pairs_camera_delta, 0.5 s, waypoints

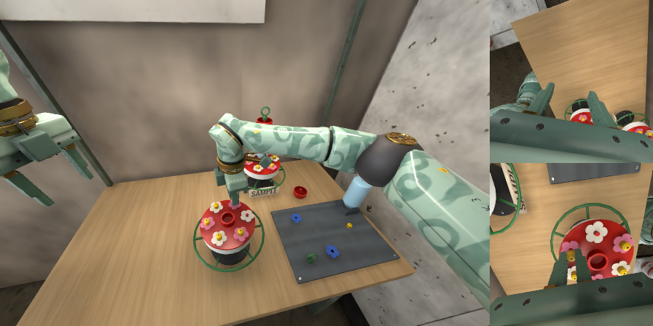R -32 104 483, 0 79 61, 31 58 -75, 14. L -340 42 310, 0 78 62, 31 -59 74, 60. Base. Head 0 38. Camera 540, 0 -79 -61

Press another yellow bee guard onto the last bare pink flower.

R: position x=+1 y=+8 z=+7 rotation rx=+0.5 ry=-0.3 rz=+0.4 grip=-14 | L: position x=+0 y=+0 z=+0 | base forward=+0 left=+0 turn_left=+0.0 | head pan=-0.1 tilt=+0.0
